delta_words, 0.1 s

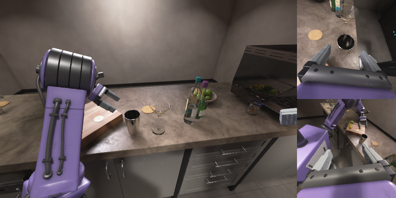R 192 127 85, -78 46 42, 30 -31 90, 94. L -174 340 511, 77 64 1, 2 -1 -100, 94. Camera 552, 0 52 85, 100 0 0

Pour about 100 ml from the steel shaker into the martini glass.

R near 1 L right 3 down 21 away 6 cw 3 tipright 3
